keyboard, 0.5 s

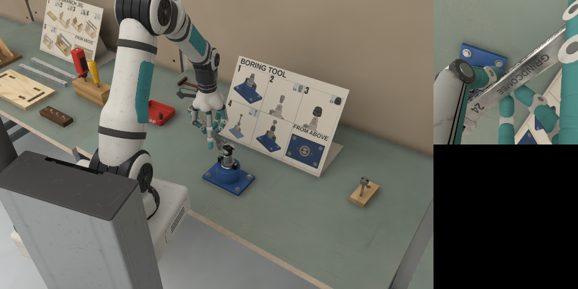R -62 902 1154, 1 100 -7, 95 1 31, 24, tips 0 -21 147, 97 -39 141, 11 14 145, -11 17 146, -100 -33 140. Base. Camera 1864, -3 64 76, 100 5 0

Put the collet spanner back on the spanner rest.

> a6 s4 q13 x15 thumb 0 1 -1 middle 0 1 0
